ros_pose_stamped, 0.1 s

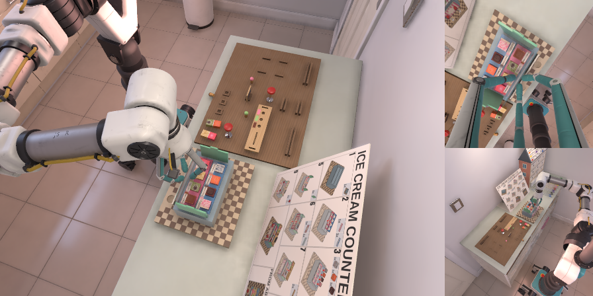R 480 -407 968, 6 -2 -100, -100 -7 -6, 15, tips 0 -14 200, 11 8 200, -11 8 199. Base. Camera 695 -618 1615, -22 43 -88, 92 39 -4
pose: {position: {x: 0.4797, y: -0.4070, z: 0.9682}, orientation: {x: -0.732, y: 0.681, z: -0.026, w: 0.014}}
gripper: {position: 0.0149}
thumb: {thumb_x: 0.0000, thumb_y: -0.0145, thumb_z: 0.1999}
index: {index_x: 0.0110, index_y: 0.0079, index_z: 0.1997}
middle: {middle_x: -0.0111, middle_y: 0.0079, middle_z: 0.1995}
base: {forward: 0.0000, left: 0.0000, turn_left: 0.000}

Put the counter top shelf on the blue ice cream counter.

gripper: {position: 0.0202}
thumb: {thumb_x: 0.0000, thumb_y: -0.0171, thumb_z: 0.1995}
index: {index_x: 0.0143, index_y: 0.0081, index_z: 0.1997}
middle: {middle_x: -0.0137, middle_y: 0.0089, middle_z: 0.1995}
base: {forward: 0.0000, left: -0.0002, turn_left: 0.000}
